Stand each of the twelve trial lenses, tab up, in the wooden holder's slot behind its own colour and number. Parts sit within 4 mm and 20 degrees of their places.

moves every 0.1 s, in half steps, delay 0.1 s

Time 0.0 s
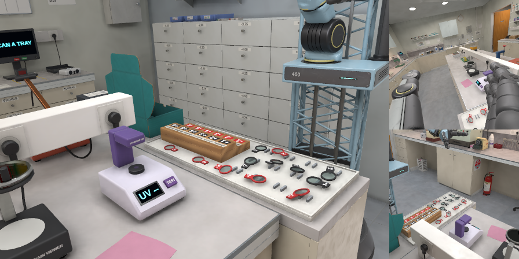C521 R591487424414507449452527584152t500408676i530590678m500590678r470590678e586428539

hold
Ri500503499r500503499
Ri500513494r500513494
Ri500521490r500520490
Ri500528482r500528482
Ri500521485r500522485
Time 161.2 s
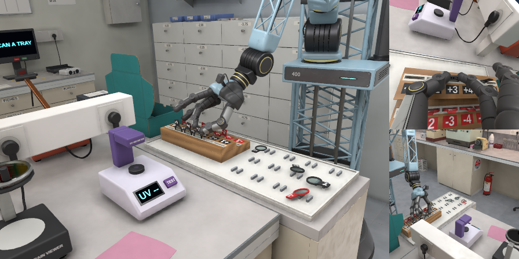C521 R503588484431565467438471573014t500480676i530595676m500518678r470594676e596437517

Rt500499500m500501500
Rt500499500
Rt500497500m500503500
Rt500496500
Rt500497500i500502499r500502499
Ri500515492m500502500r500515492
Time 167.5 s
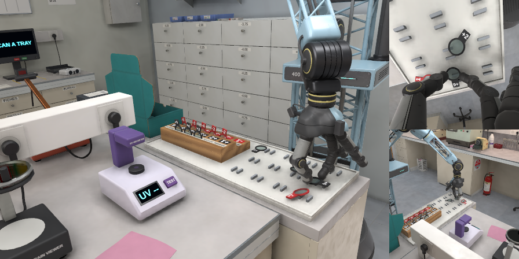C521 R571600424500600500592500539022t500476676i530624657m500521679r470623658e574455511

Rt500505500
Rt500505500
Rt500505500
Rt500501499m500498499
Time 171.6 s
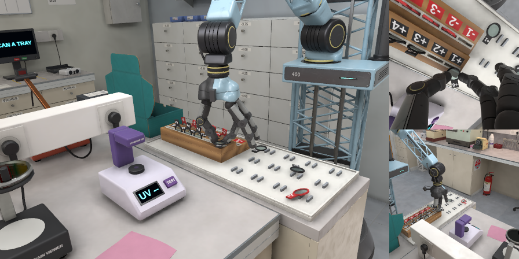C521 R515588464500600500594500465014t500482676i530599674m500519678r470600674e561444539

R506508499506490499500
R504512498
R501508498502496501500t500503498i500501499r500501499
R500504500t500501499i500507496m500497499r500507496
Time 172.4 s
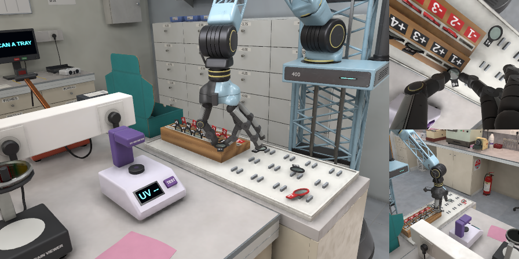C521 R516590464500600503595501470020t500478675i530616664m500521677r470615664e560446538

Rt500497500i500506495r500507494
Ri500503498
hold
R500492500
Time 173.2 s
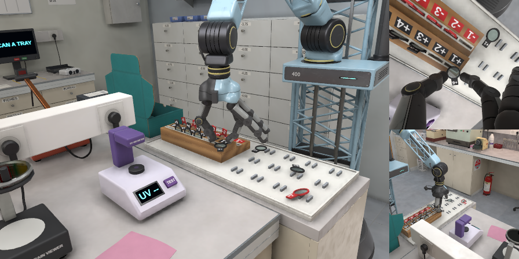C521 R516588464501600509596501472026t500474676i530625657m500524678r470624657e561446537

R495508468548488488500
R494510467551488487500e496604387
R494514469551490487500e511614378
R495514471547490489500e525616379
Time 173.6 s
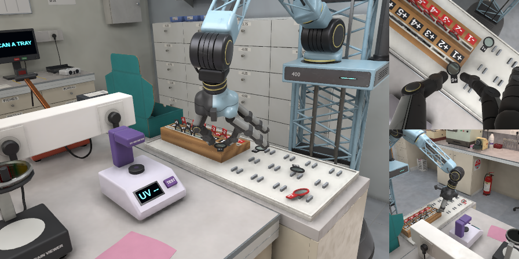C521 R515588458508591540598500480026t500474676i530625657m500524678r470624657e558462519

R497516475542490490500e526614398
R497514482534492489500e516606423
R499514492525494492500
R500512497515496497500
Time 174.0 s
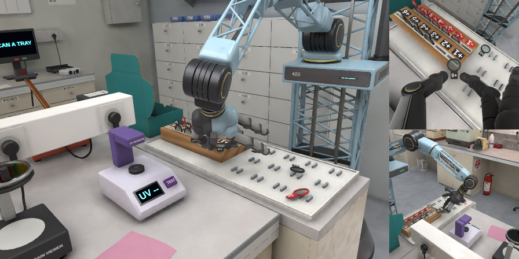C521 R514591454513575564599496485026t500474676i530625657m500524678r470624657e562488496

hold
R500500500503500500500
hold
R500502500
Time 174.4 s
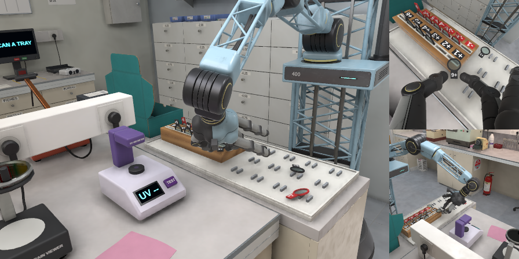C521 R514591454513573567599496485026t500474676i530625657m500524678r470624657e563491495

hold
hold
hold
R502506501500502500500
R503510503500504500500
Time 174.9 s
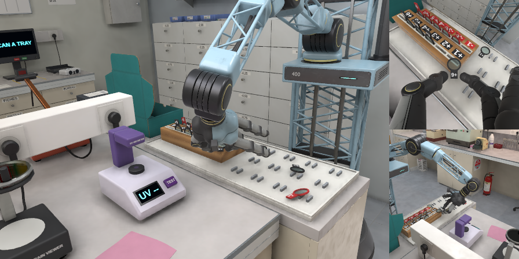C521 R514592454513573567599496485026t500474676i530625657m500524678r470624657e562492495

R503512503
R502508501t500501500m500498500
Rt500505500m500494500
hold
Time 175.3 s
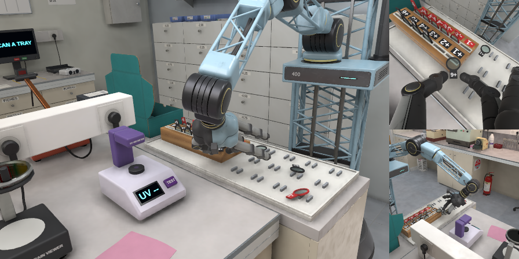C521 R515594454514573567599496484024t500475676i530625657m500522678r470624657e562492495

Rm500494500
Rt500505500m500494500
Rm500494500
Rt500501500m500497499
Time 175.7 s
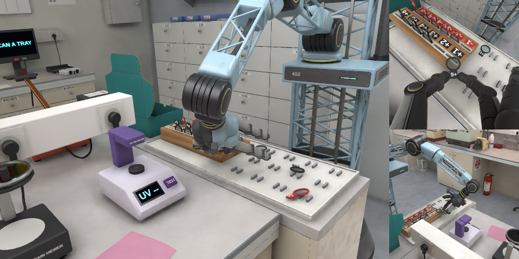C521 R515594454514573567599496484015t500479676i530625657m500517679r470624657e562492495

Rt500503498i500498502m500493496r500498502
Rt500506497i500493506m500488494r500495505
Rt500507497i500491507r500493506
R500498500t500508497i500491507r500492506
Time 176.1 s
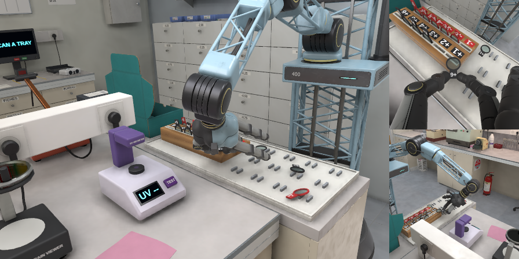C521 R515594454514573567599496484013t500479676i530621660m500515678r470622659e562492495

R500492500i500492506r500492506
R499480502499500502500i500492505r500492506
R494466511491504505500i500492505r500492505
R488454521482508509500i500492505r500492505
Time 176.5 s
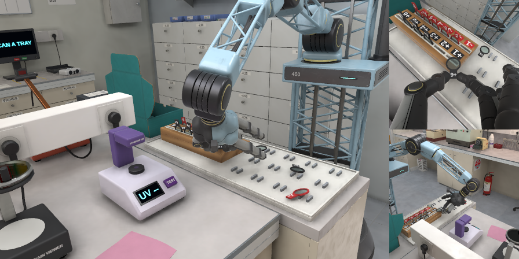C521 R515591454514574566599496484013t500479675i530611668m500515678r470612667e562491495

R481450533472510513500i500492505r500492505e486390578
R475452541465512515500i500492505r500492505e473382607
R471454546461516517500i500492504r500492505e473384622
R468456549459518519500r500492504e488388621
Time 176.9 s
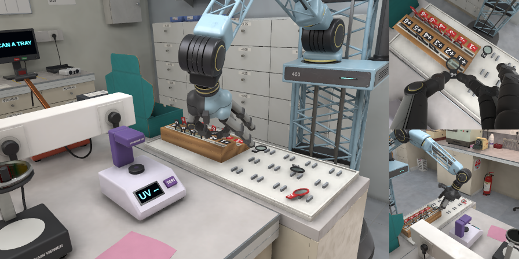C521 R510582461510587549597503476013t500479675i530602673m500515678r470603672e560471510

R469460552458518517500e505392615
R466462558455518518500i500496501e517398616
R460464566452520518500r500497501e525404622
R458466569449522518500
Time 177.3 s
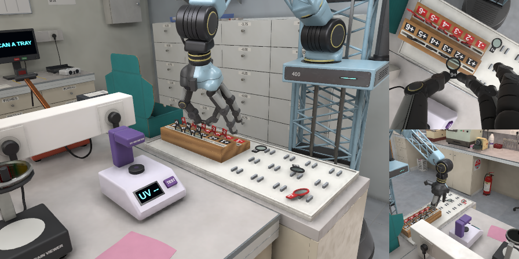C521 R503575472501598520592507462013t500479675i530595676m500515678r470596676e560448534

R459470567452522515500
R461474564455520515500
R463480555459516513500
R468486549466514511500
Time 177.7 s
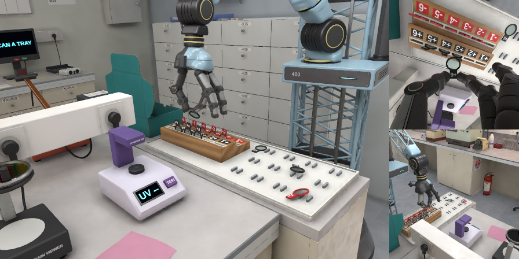C521 R494569485488598484584501446013t500479675i530594676m500515678r470594676e567431562

R472492544470514509500
R472494541472514509500
R475494541474512507500
R477496538477510507500
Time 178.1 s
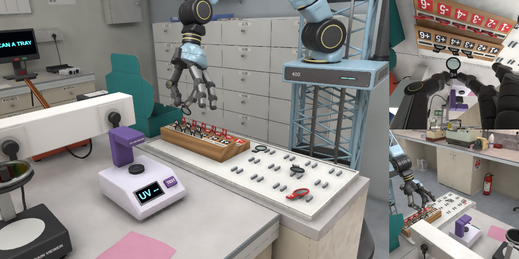C521 R489567493480593468579496439013t500479675i530594676m500515678r470594676e568428573

R478500534477508507500
R479500532477508507500
R480502535478510505500
R480502535478510505500
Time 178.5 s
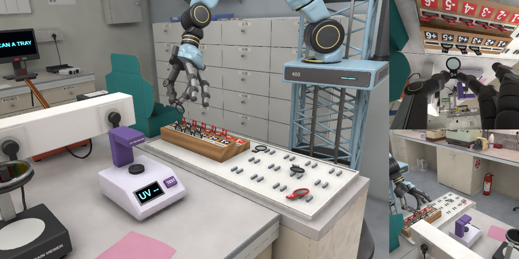C521 R484567501473584454575488435013t500479675i530594676m500515678r470594676e563430592

R481508533478508505500
R480512535477508507500
R478516534477508507500
R479516532478508505500
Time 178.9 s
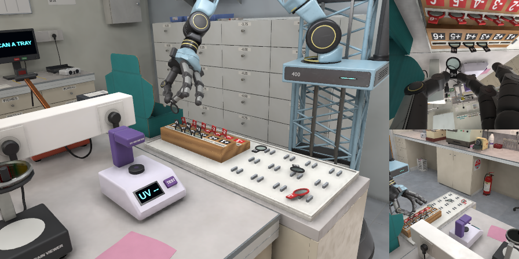C521 R480569507466575443571481432013t500479675i530594676m500515678r470594676e557439613

R479528532478508505500
R481544533481506505500
R486550524487504503500
R491540511
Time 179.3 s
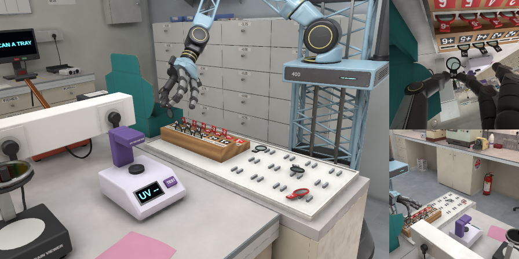C521 R476575513461566436569475432013t500479675i530594676m500515678r470594676e550450628

R500524500
hold
hold
R500500500
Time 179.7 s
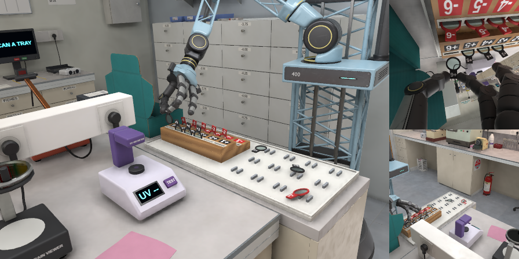C521 R475579514460565435569474432013t500479675i530594676m500515678r470594676e546457632

hold
hold
hold
R501510498
R503518497
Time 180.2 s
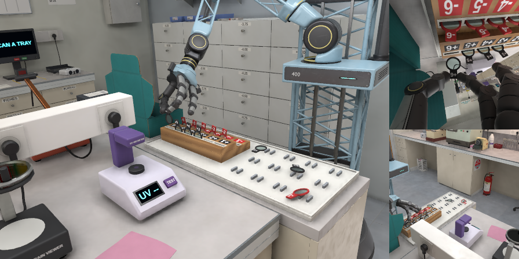C521 R475579514460565436569474432013t500479675i530594676m500515678r470594676e546457631

R503520497
R501516498
Re492514509
Rm500490497
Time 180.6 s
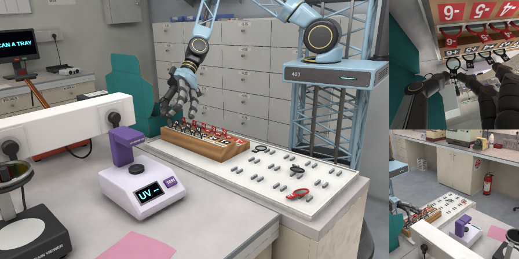C521 R475583513460565436569475432013t500479675i530594676m500515678r470594676e544460632

hold
R502500501
hold
hold
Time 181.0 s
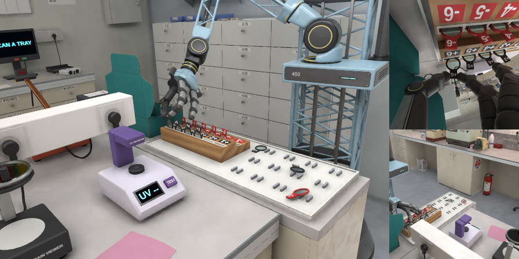C521 R476583513461565435569474432013t500479675i530594676m500516678r470594676e544460632

hold
R500500500
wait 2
R500506500
R500514500
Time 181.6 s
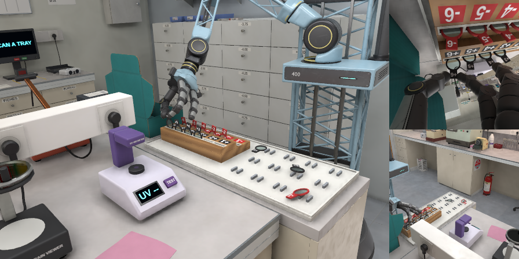C521 R475583513460565435569474432013t500479675i530594676m500516678r470594676e544460632

R500518500
R500514500t500506498m500492497
Rt500502499m500497499
Rt500499500m500501500
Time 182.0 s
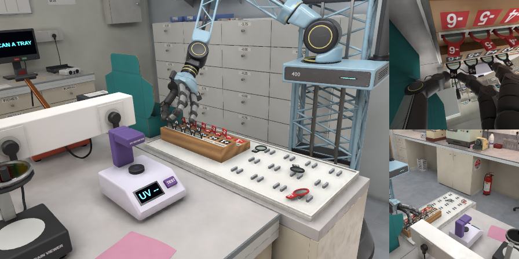C521 R475587513460565435569474432013t500479675i530594676m500516678r470594676e542463633

hold
Rt500499500m500501500
Rt500499500
Rt500496500i500504498m500503500r500504498
Rm500504499
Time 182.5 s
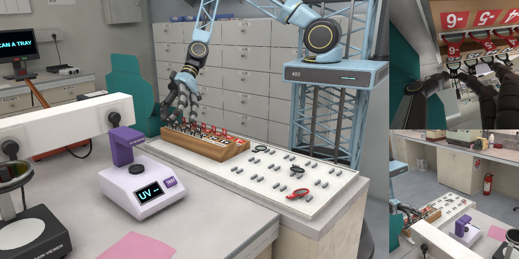C521 R475587513460565435569474432017t500478675i530594676m500518679r470594676e542463633

Ri500505498r500505498
Rt500499500i500513493m500503500r500514492
R502498501t500501500i500516491r500517490
R502486507i500520488r500516490
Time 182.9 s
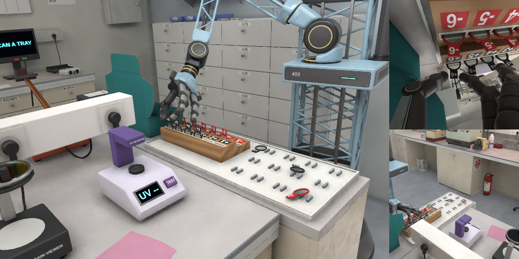C521 R475587513460565435569474432024t500475675i530603672m500522678r470604672e542463633

R505472509i500516489r500513491
R514458496500500497500i500511492r500511492
R526450474499502492500t500498501i500505495m500502500r500508493
R545456441498504480500t500495501i500505496m500504500
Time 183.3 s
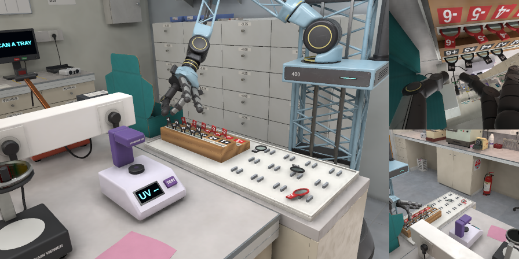C521 R477580514461566435568473432023t500476675i530621661m500522678r470621660e545458633

R564468418498508468500m500504500r500501499
R574482405499510463500t500497500i500505496r500503497
R575490404500512462500r500503497
R574498408502512463500i500502498r500505496
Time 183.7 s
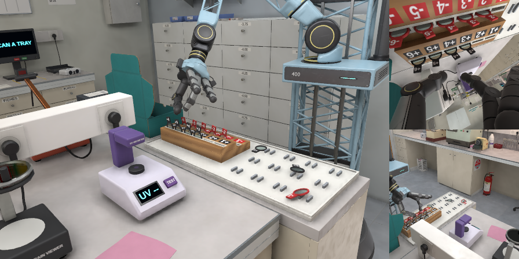C521 R493574494474573437554456428031t500472676i530624657m500526678r470620661e550444611

R571502408502512463500
R572504407502512466500r500505496e508480401
R574508405504514467500r500504496e505488404
R575512406506514467500r500502498e505494404
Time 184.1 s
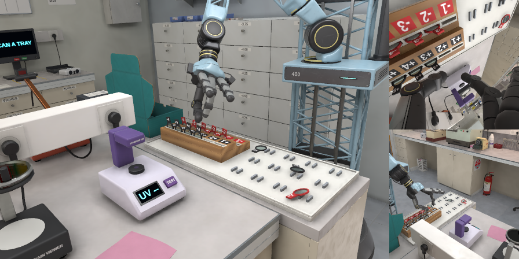C521 R508575475488579440534446423032t500471676i530625657m500527678r470624658e552439590

R576514405509516466500e504502406
R576516405509516469500e503508407
R578518403511516470500e500514408
R579522402514518470500e498520406
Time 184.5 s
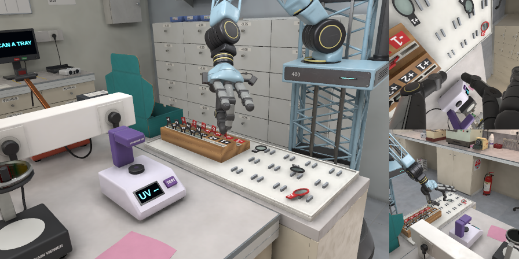C521 R522578458498584445515446417032t500471676i530625657m500527678r470625657e552440575

R579522402515520471500e494528408
R579526405517520473500e492536411
R578530406516520474500e488544413
R574532408516520477500e497544408
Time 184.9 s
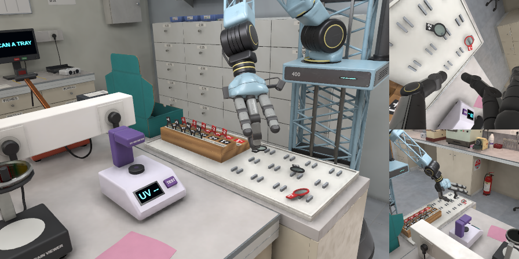C521 R540585435510589456490457410032t500471676i530625657m500527678r470625657e551448551

R570534413518520478500
R565538419518518481500
R555538431515516484500e528534407
R540534450512512489500e525530428
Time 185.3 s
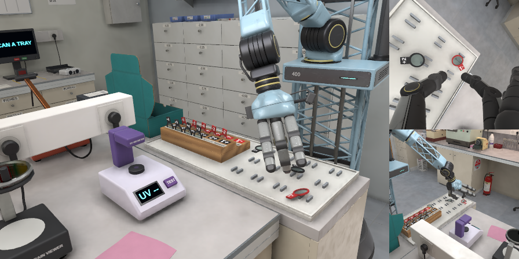C521 R552592420517592465474470408032t500471676i530625657m500527678r470625657e552455536

R525528469507506495500e512524456
R513522484e502516476
R504512495
R503504500
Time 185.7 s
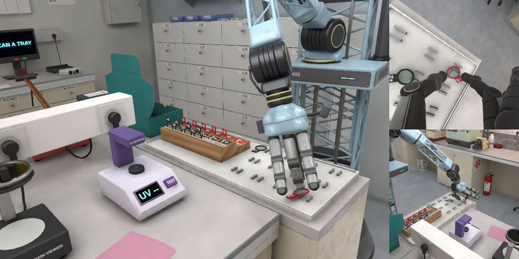C521 R557597414519593469469475408032t500471676i530625657m500527678r470625657e555460524

hold
hold
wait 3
R498498499
hold
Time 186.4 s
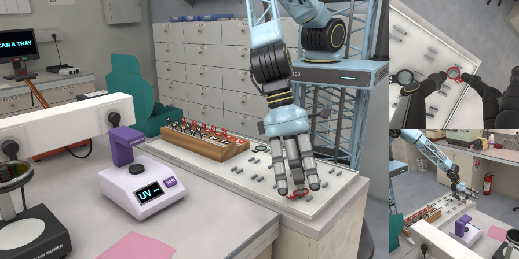C521 R557598414519593468470475408032t500471676i530625657m500527678r470625657e555460524

hold
hold
R497504497507490495500
R493508492512480492500
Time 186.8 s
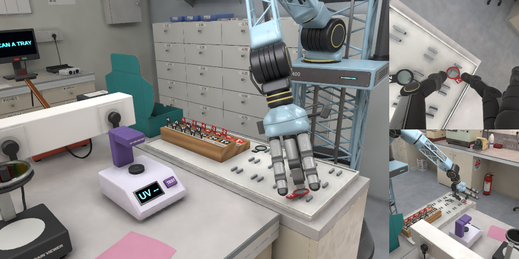C521 R557597413521593470472477407032t500471676i530625657m500527678r470625657e554462524

R493510492509484492500
R500506497
R503504500
R501508498
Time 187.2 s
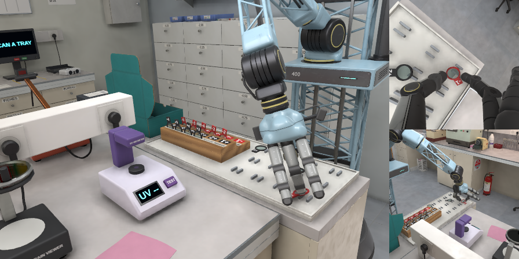C521 R556599413526593476478481404032t500471676i530625657m500527678r470625657e551467522

hold
R503504500
Rt500502500m500498500
R500500500t500505500m500495500
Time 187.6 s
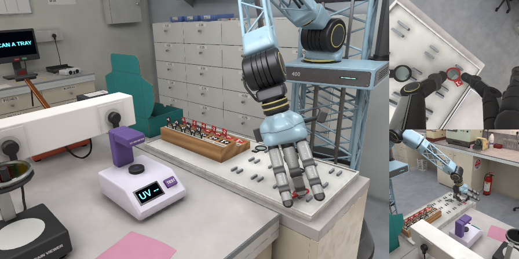C521 R557600412526593476478481404032t500471676i530625657m500527678r470625657e551467522

hold
Rt500505500m500495500
Rt500505500m500495500
Rt500505500m500495500
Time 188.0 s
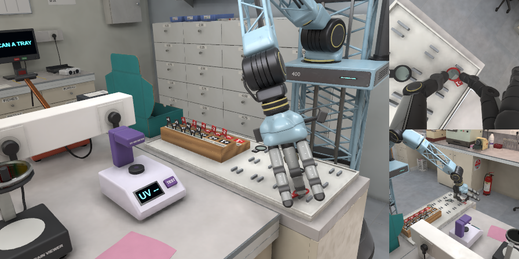C521 R557600412526593476478481404021t500476676i530625657m500521678r470625657e551467522

Rt500505500m500495500
Rt500505500m500494500
Rt500505500m500494500
Rt500502499m500496498r500499501
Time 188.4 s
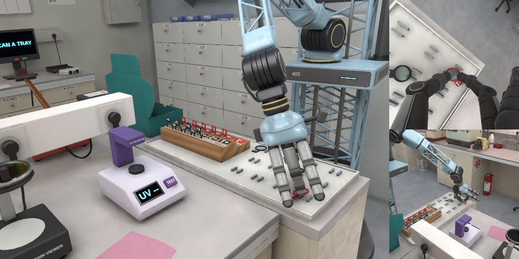C521 R557600412526593476478481404013t500480676i530625657m500517679r470625657e551467522

Rt500506497i500495504m500490495r500495504
Rt500509496i500493506m500485493r500493506
Rt500510496i500493506r500493506
Ri500492506r500492506
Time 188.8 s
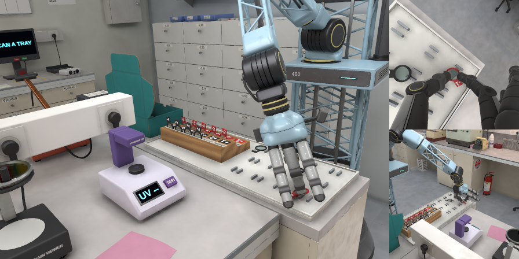C521 R557600412526593476478481404013t500480676i530620661m500517678r470620661e551467522

Ri500492506r500492506
Ri500492506r500492506
Ri500492505r500492505
Ri500492505r500492505
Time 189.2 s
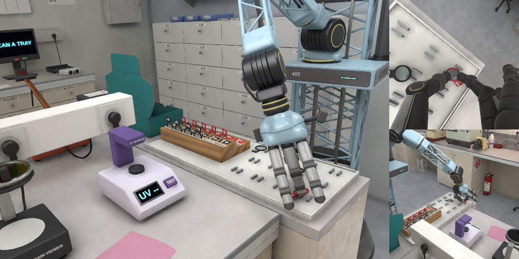C521 R557600412526593476478481404013t500480676i530611668m500517678r470611668e551467522

Ri500492505r500492505
Ri500492505r500492505
hold
hold
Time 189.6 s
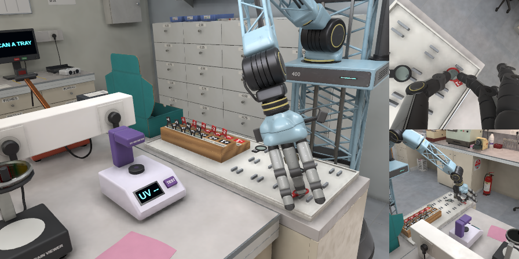C521 R557600412526593476478481404013t500480676i530601674m500517678r470601674e551467522

R499492502t500508497m500487495r500499500
R494484508499498502500t500507497m500489495
R481474523499492504500m500490496
R466470542501484508500t500506497r500498501
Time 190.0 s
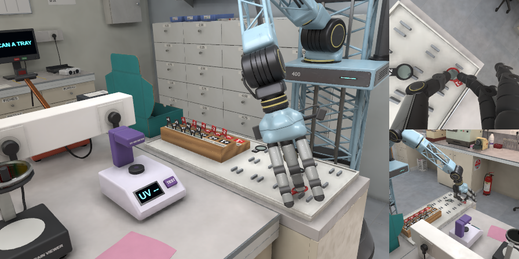C521 R555597414525594476480481404013t500480676i530599675m500517678r470599674e551465524

R447468563503472515500t500506498m500491497r500497501
R435472581502462520500i500500499
R427474590502456522500i500501499
R426478595505454522500i500501499
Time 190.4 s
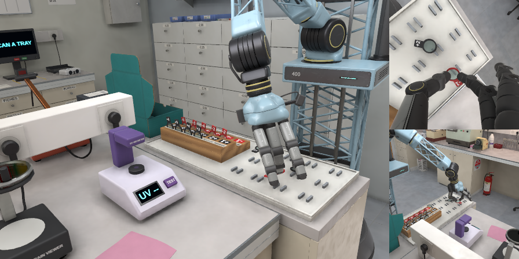C521 R542591430518597482507481402013t500480676i530599675m500517678r470596676e550458534

R426482592508452522500i500499500m500492497r500501499
R426486592509452520500t500505498r500502499e491480552
R427488590511454519500i500499500e491484549
R431490586510456516500r500502499
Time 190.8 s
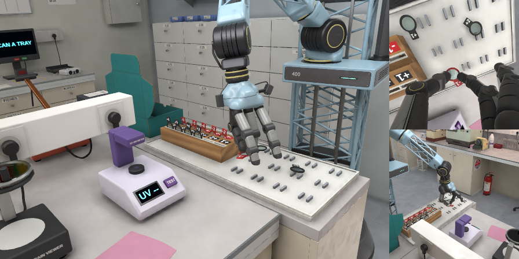C521 R527588450508599492542489410013t500480676i530598675m500517678r470598675e549453546

R444494570510462513500
R455498556508468512500
R469502539508478509500
R481506523505486507500
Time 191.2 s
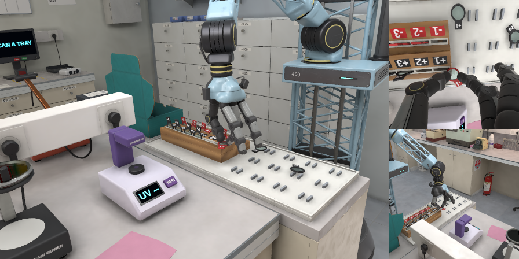C521 R517587463501600499562498422013t500480676i530598674m500517678r470599674e548451552

R491506511i500501500r500501500
R497502503502498501500
hold
hold
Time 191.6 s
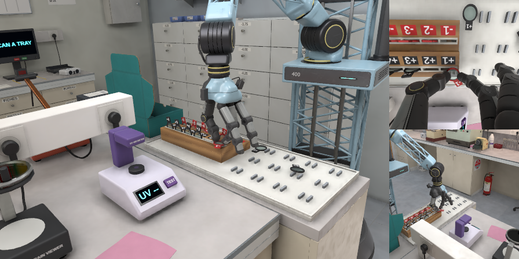C521 R516588464500600500565500424013t500480676i530599674m500517678r470600674e548451552

R500500500
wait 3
R503504500
R503510500
R503510500
